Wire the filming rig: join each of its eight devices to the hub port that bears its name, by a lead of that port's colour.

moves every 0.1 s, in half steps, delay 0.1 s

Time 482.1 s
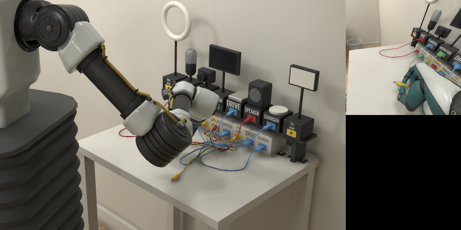C524 R502685621461592503508500600001t518534606i519555608m507545563r490543555l478542551e496632519

R519480514500534500500
R520480516500536498500
R520484516500536498500
R519484514500536500500t500505497
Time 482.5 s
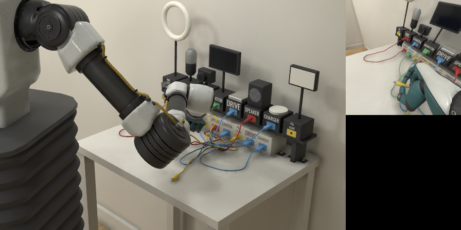C524 R506681625463592513533500594001t518534606i519555608m507545563r490543555l478542551e495632518

R518486510500536500500t500504497
R518488509500536500500
R515490505500536500500
R515492501500536500500
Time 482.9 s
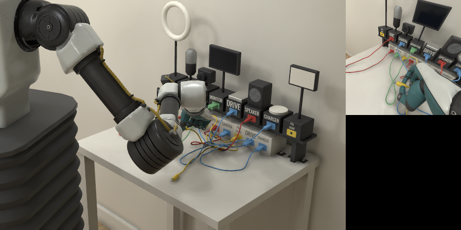C524 R511679627467592523557500582001t518534606i519555608m507545563r490543555l478542551e491636518

R514494499500536500500
R514496497500536500500
R514496497500536500500
R513496495500536500500
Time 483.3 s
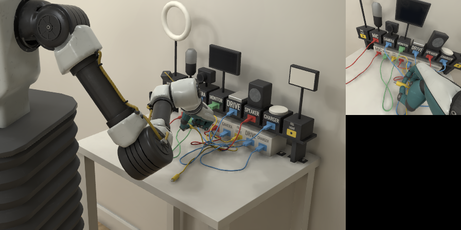C524 R515677627474592531577500564001t518534606i519555608m507545563r490543555l478542551e485641519

R512496498500534500500
R512496498500534500500
R514496497500536500500
R513498495500536498500
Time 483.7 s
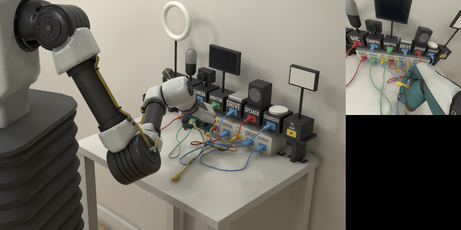C524 R518677626483591537591500542001t518534606i519555608m507545563r490543555l478542551e478646522

R512498498500536498500
R512496498500534500500
R514496497500534500500
R514496497500536500500
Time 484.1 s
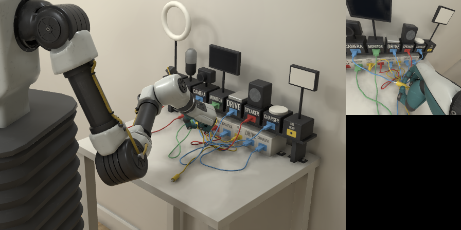C524 R522677626493591540599500517001t518534606i519555608m507545563r490543555l478542551e471652528

R512496498502536500500
R512496498500536498500
R514496497500536500500
R514496497500534500500
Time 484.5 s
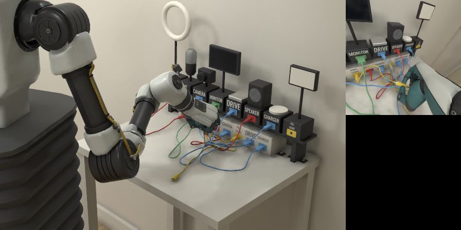C524 R526676625504591541599500490001t518534606i519555608m507545563r490543555l478542551e466655536

R514496497500534500500
R513496495500536500500
R521496492500534498500
R530496486500532498500
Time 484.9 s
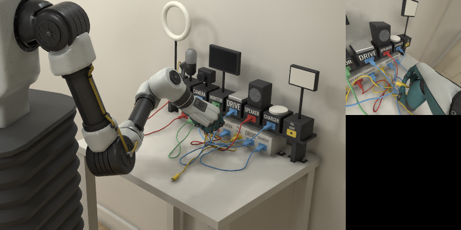C524 R529676624514591539594501465001t518534606i519555608m507545563r490543555l478542551e463656545

R540496477502530498500
R549498471502528500500
R554498466500526500500
R554498464500522500500
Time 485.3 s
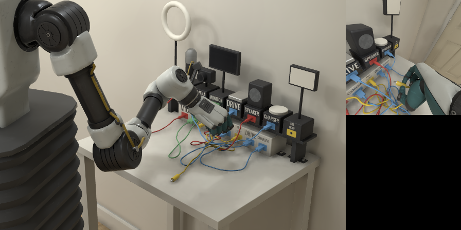C524 R538676619524590536583500445001t518534606i519555608m507545563r490543555l478542551e469654547

R554498464500520498500
R554498464500520498500
R550496467500518498500
R543496473502516500500
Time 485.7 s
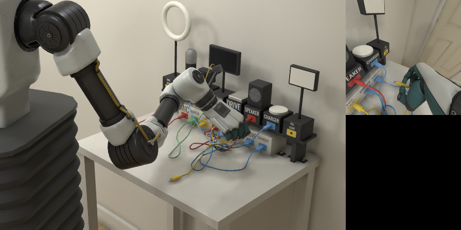C524 R551677611530590532573500432001t518534606i519555608m507545563r490543555l478542551e478650545

R529496482502512500500
R513496491
hold
hold
